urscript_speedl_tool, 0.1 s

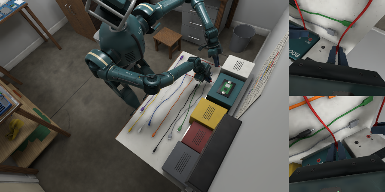R 275 933 606, 53 85 -5, 57 -31 76, 9. L 346 923 716, 24 83 -50, 55 31 77, 9. Base. Camera 982, -14 86 48, 99 15 0

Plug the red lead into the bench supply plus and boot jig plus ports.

speedl(in_tool([-0.028, 0.002, 0.026, 0.00, 0.00, 0.00]), a=5) # right
rq_move(255) # right
speedl(in_tool([-0.026, 0.000, 0.032, 0.00, 0.00, 0.00]), a=5) # left
rq_move(254) # left
set_base([0.000, 0.000, 0.00])
